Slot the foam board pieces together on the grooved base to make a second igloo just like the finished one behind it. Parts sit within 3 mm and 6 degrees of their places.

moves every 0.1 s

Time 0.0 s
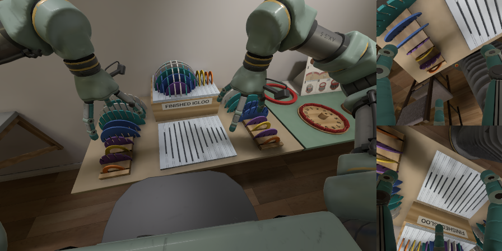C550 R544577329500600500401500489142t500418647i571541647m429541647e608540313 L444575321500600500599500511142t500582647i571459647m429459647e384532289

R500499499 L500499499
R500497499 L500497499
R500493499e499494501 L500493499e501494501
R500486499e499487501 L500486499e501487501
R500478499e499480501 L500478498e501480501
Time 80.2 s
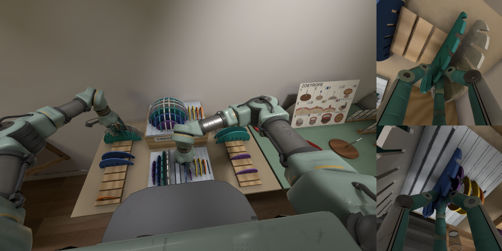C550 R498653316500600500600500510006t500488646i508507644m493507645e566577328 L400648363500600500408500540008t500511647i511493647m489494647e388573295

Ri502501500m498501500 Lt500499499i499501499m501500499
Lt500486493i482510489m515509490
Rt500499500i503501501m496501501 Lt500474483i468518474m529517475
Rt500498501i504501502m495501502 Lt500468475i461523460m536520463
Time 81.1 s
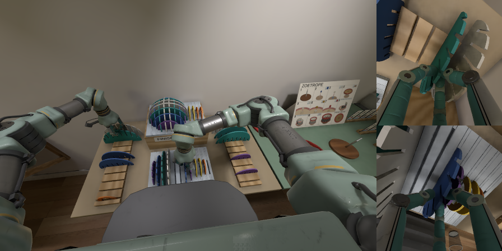C550 R498653316500600500600500510018t500483646i515509647m485509646e566577328 L400648363500600500408500540000t500506645i509494646m495498643e388573295

R501492499i501500500 L502489499
R502484499 L502477499
R503471500 L501458499
R505463500500498500500 L501443498
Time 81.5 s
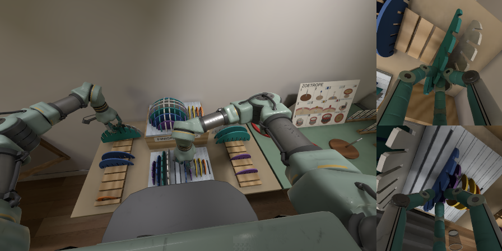C550 R499647316500600500600500510019t500483646i515509646m485509646e566575328 L400640363500600500408500540000t500506645i508493646m494499643e387569294

R513459501500494500500 L503431497
R524461502500488500500 L506426495500502500500
R536468505500482500500 L516430487500507500500
R545477506500476500500 L527438477499514500500
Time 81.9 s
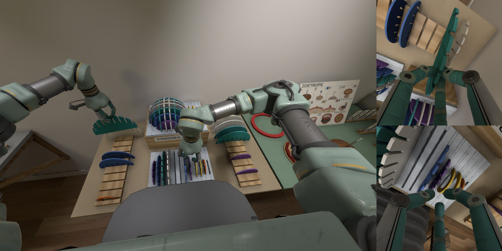C550 R507635318500600500597500524019t500483646i515509646m485509646e573564329 L403617361500600500410500544000t500506645i507493645m494499643e384556293

R550487507500473500500 L539451467499521500500i465524463
R552493507500471500500 L547464461499526500500
R552497507500471500500 L552476457499529500500
R552498508500471500500 L554485456499531499500
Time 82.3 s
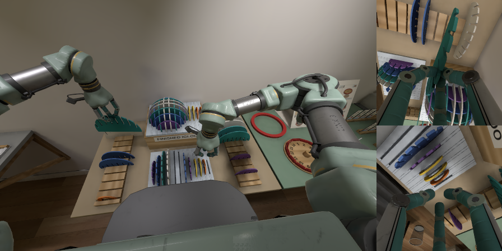C550 R523633321500600500584500554019t500483646i515509646m485509646e589557324 L417605349500600500427500568000t500506645i508493645m494499643e380548289

R552499508500471500500 L556491457499532499500
R552499508500471500500 L557495458499532499500
R552499508500471500500 L559498460499531499500
R553499507500471500500 L561499461499531499500
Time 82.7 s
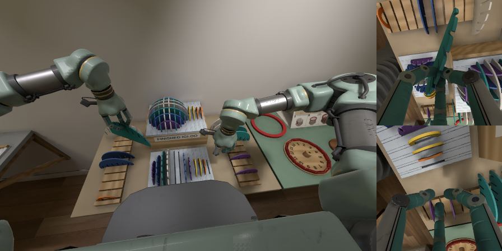C550 R541633324499600500561500579019t500483646i515509646m485509646e605552316 L436604335500600499457501590000t500506645i507493645m494499643e381547290

R552500507500471500500 L562499463499531499500
R552502507500471500500 L563499466499531499500
R551505508500471499500 L564500470499531499500
R550509508500471499500 L565502473499531500500
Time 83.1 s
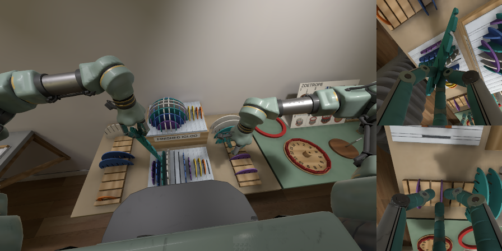C550 R558634326499600500532500595019t500483646i515509646m485509646e619550305 L457604325500600498491502600000t500506645i507493645m494499643e390546298

R548515507500471499500 L566506477499531500500
R545521506500471500500 L566511481499531500500
R539530505500474500500 L563520484499532499500
R532537504500477500500 L559530487499531499500
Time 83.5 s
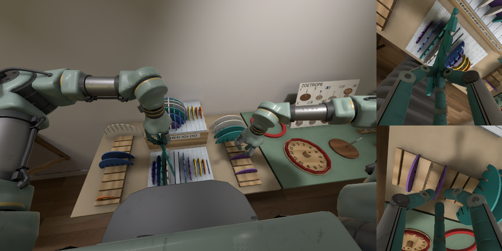C550 R572642329499600499501501600019t500483646i515509646m485509646e626551296 L479609319499600497528503596000t500506645i507493645m494499643e407547310

R520537502500484499500 L549545490499527499500e547531521
R511530501e499512503 L538557493499523499500e540541515
R503519500501496499500e497509505 L523567495500515499500
L511568496500509499500
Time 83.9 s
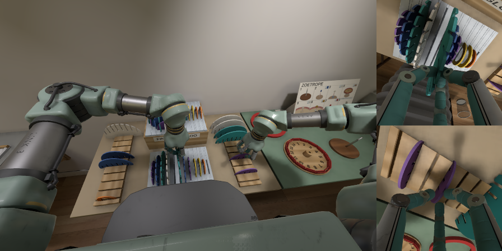C550 R576652330500600500489500599019t500483646i515509646m485509646e626555296 L491628316498600496550504586000t500506645i507493645m494499643e421558315

L503560497
R499499498500500500500 L500546498
L499527498
hold
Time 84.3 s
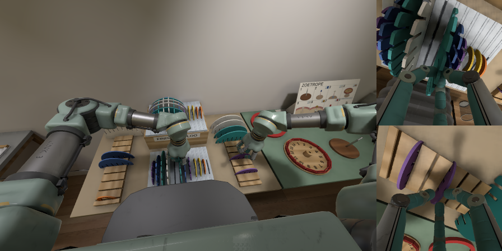C550 R577652329500600500489500599019t500483646i515509646m485509646e626556296 L492642316499600496552504585000t500506645i507493645m494499643e424570315

hold
hold
L499499499
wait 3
R498498498 L497499499
R497498498
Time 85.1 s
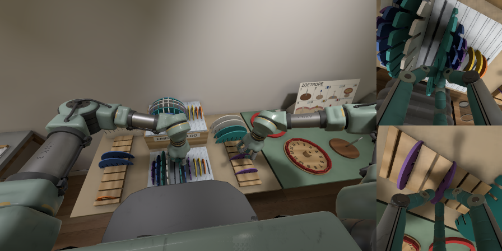C550 R576652329500600500489500599019t500483646i515509646m485509646e626556296 L492643316499600496552504585000t500506645i507493645m494499643e423571315

hold
hold
hold
hold
L498500498500503499500
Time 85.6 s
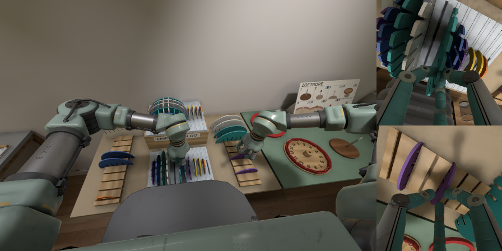C550 R576652329500600500489500599019t500483646i515509646m485509646e626556296 L491643316499600496552504585000t500506645i507493645m494499643e423570315

L497500498500505498500
L497502498500505498500
L498503498
L499505498
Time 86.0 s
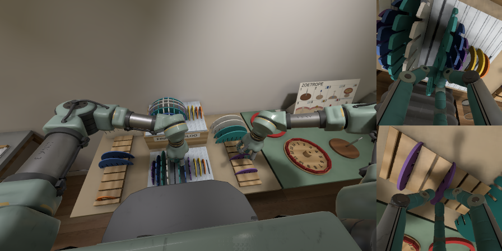C550 R576652329500600500489500599019t500483646i515509646m485509646e626556296 L491644316500600496556503583000t500506645i507493645m494499643e422571314

L499507499
L499506501
L499504503
L499504501502500500500
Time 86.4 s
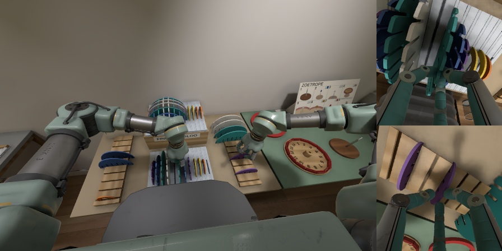C550 R576652329500600500489500599019t500483646i515509646m485509646e626556296 L491646317501600496556503583000t500506645i507493645m494499643e422572314

L500505498503500500500
L500504496
L500501497502500500500
hold
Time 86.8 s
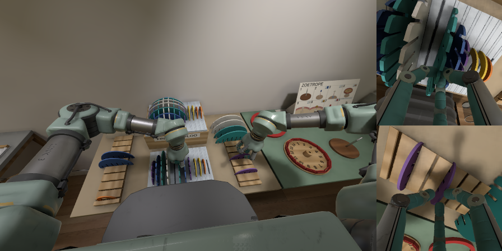C550 R576652329500600500489500599019t500483646i515509646m485509646e626556297 L491648316500600499556501583000t500506645i507493645m494499643e422573314

L499499499
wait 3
Lt500477484i472520474m527513476
Lt500492495i489508493m510505493
Lt500501500i501500500m499500500
Lt500502500i502499500m499499500
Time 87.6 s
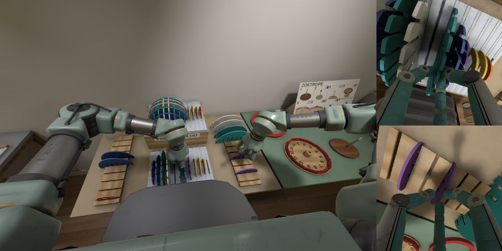C550 R576652329500600500489500599019t500483646i515509646m485509646e626556297 L491647316500600499556500583003t500509645i509491646m492499644e422573314

Lt500503500i502499500m498498500
Lt500503500i503499500m497498500
Lt500505500i505499500m495495501
Lt500505501i505500500m494494502
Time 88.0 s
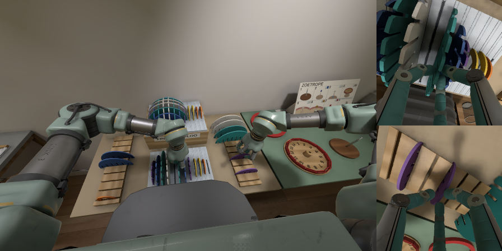C550 R576652329500600500489500599019t500483646i515509646m485509646e626556296 L491648316500600499556500583012t500513645i513490646m489496644e422573314

Lt500504501i503501500m496495502
Lt500503501
hold
Lm499499501
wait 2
L499490499
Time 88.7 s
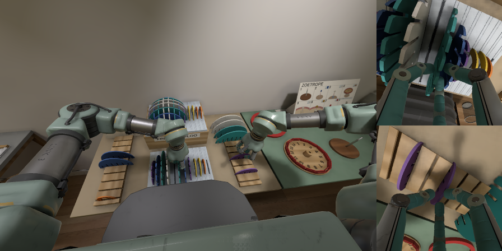C550 R576652329500600500489500599019t500483646i515509646m485509646e626556296 L491648316500600499556500583019t500517647i515491646m485492647e422573314

L498480499
L495466501
L489458504500499501500
L474459514500496501500
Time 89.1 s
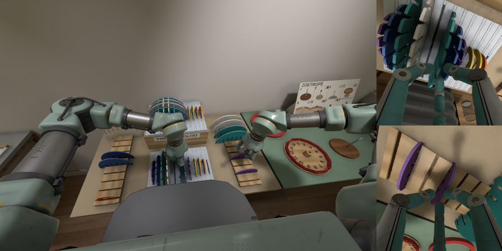C550 R576652329500600500489500599019t500483646i515509646m485509646e626556296 L489639317500600499556500583019t500517647i515491646m485492647e420567314

L457467524500492500500
L443480532500488500500
L435490536500486500500
L431496538500484500500
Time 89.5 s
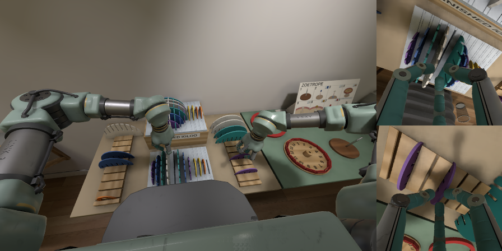C550 R576652329500600500489500599019t500483646i515509646m485509646e626556296 L473631327500600499546501589019t500517647i515491646m485492647e406560310

L430498539500484500500
L431499539501483500500
L431499539501484501500
L431499539501484501500
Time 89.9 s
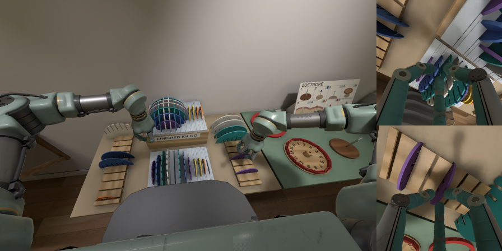C550 R576652329500600500489500599019t500483646i515509646m485509646e627556296 L451631340500600499529500596019t500517647i515491646m485492647e393559302

L430498539500484500500
L430498539501483500500
L430498538501483500500
L431498538501483501500
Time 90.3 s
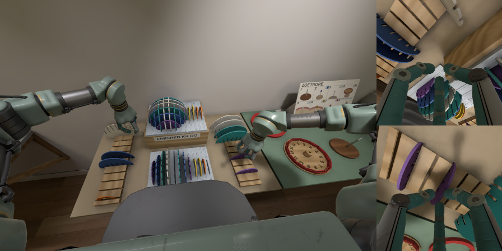C550 R576652329500600500489500599019t500483646i515509646m485509646e627556296 L428630354500600500510500600019t500517647i515491646m485492647e388558297

L432499538501484501500
L434501537501486501500
L439505534501488501500
L453513526500492501500
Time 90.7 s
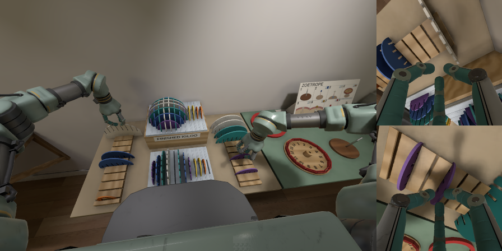C550 R576652329500600500489500599019t500483646i515509646m485509646e627556296 L406631367500600500493500600019t500517647i515491646m485492647e390559299

L469519516
L485516507
hold
L499502499501500500500
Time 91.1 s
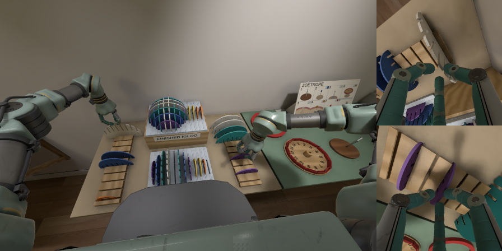C550 R576652329500600500489500599019t500483646i515509646m485509646e627556296 L398636371500600499489501599019t500517647i515491646m485492647e395563302

hold
hold
hold
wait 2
L501498498
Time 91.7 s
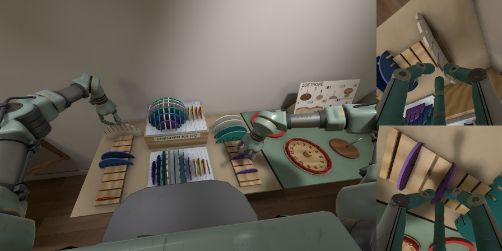C550 R576652329500600500489500599019t500483646i515509646m485509646e627556296 L398637372500600500489500599019t500517647i515491646m485492647e395563302

hold
L501498498
hold
hold
L501504498
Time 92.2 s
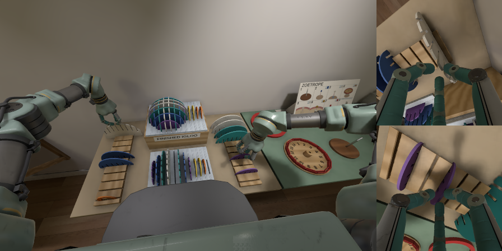C550 R576652329500600500489500599019t500483646i515509646m485509646e627556296 L398637372500600500489500599019t500517647i515491646m485492647e394563302

L501509498
L500515498
L500517498
L500515498
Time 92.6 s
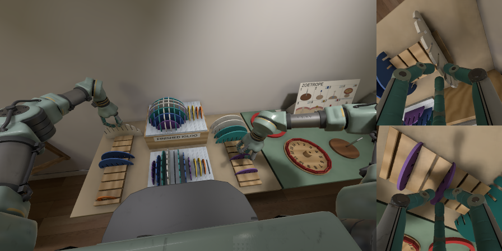C550 R576652329500600500489500599019t500483646i515509646m485509646e627556296 L398642372500600500489500599019t500517647i515491646m485492647e395566302

L500510498
L500505498
L500502498
hold
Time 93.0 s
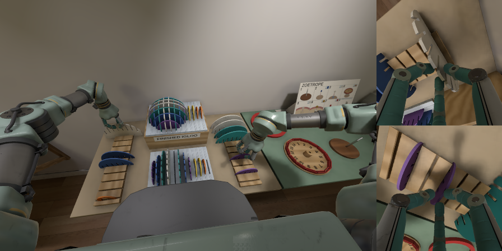C550 R576652329500600500489500599019t500483646i515509646m485509646e627556296 L398644372500600500489500599019t500517647i515491646m485492647e396568303

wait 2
Lt500495500i497502500m504502500
hold
Lt500495500i497502500m505502500
Lt500495500i496502500m505503500
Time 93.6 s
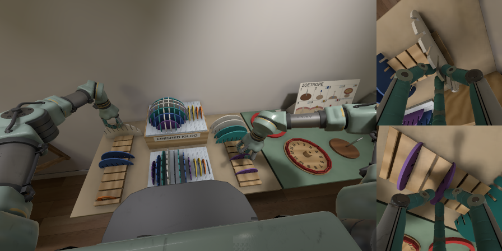C550 R576652329500600500489500599019t500483646i515509646m485509646e627556296 L398644372500600500489500599011t500513647i513493646m488493647e396568303

Lt500497500m505503500
Lt500499499i500501500m501501499
Lt500486492i485510490m516510489
Lt500474483i472517476m529518474
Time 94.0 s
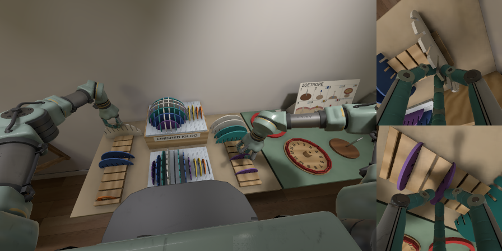C550 R576652329500600500489500599019t500483646i515509646m485509646e627556296 L398644372500600500489500599005t500511647i509494646m493494646e396568303

Lt500466474i465521464m535522462
Li469521468m531522466
Lt500468476i468520467m532522465
Lt500469476
hold
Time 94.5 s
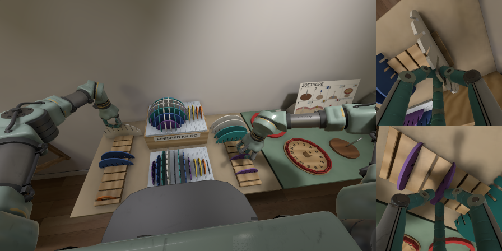C550 R576652329500600500489500599019t500483646i515509646m485509646e627556296 L398644372500600500489500599000t500509645i506494643m496494644e396568303

hold
Lt500469477m532522465
L500497498
L501488498
L501476498
L500457498
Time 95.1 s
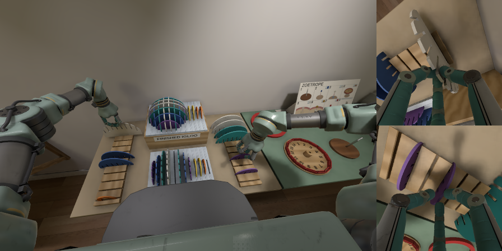C550 R576652329500600500489500599019t500483646i515509646m485509646e627556296 L398640372500600500489500599000t500509645i506494643m496494644e395566302

L500441498
L502428496500501500500
L506424492500503500500
L516428482500510500500
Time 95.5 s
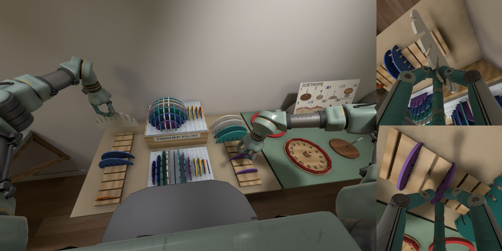C550 R576652329500600500489500599019t500483646i515509646m485509646e627556296 L399617371500600500491500600000t500509645i506494643m496494644e392553300

L526437472500517500500
L537451461499524500500
L544464454499528499500
L549476450499531499500
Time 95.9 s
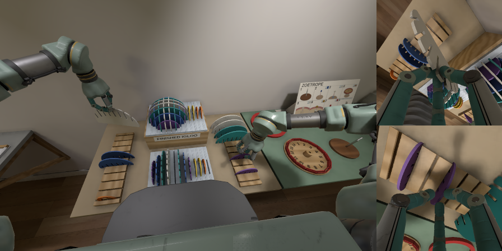C550 R576652329500600500489500599019t500483646i515509646m485509646e627556296 L411601359500600501518500598000t500509645i506494643m496494644e385541293

L552484449499532499500
L554491449499532499500
L556495450498532499500
L558498452498532499500
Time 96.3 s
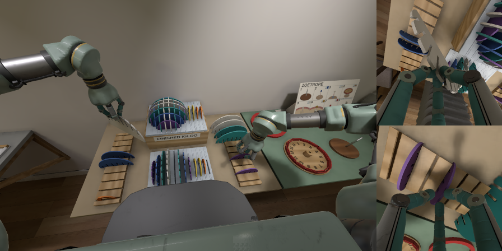C550 R576652329500600500489500599019t500483646i515509646m485509646e627556296 L429598342500600500552500585000t500509645i506494643m496494644e382538289

L560499454499533499500
L561500456499533499500
L563500459499533499500
L564500462499532499500
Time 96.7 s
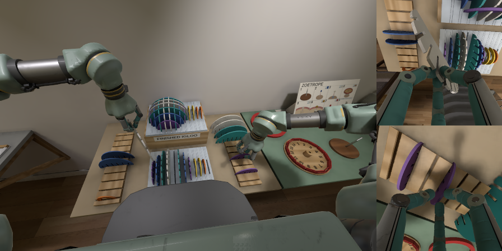C550 R576652329500600500489500599019t500483646i515509646m485509646e627556296 L450598328500600499580501560000t500509645i506494643m496494644e387536294

L566500466499532500500
L568501470499532500500
L568505474498531500500
L561517479499526499500
